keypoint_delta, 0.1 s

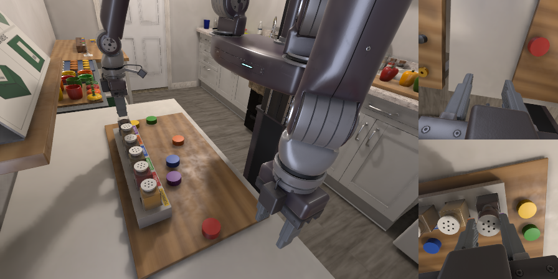R -289 351 661, 0 100 1, -47 0 88, 36. L 142 332 216, 0 100 0, -47 0 88, 47. Base. Camera 495, 4 57 82, 100 -7 0

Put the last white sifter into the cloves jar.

R500516501497501503501501495 L500500500 B500500500
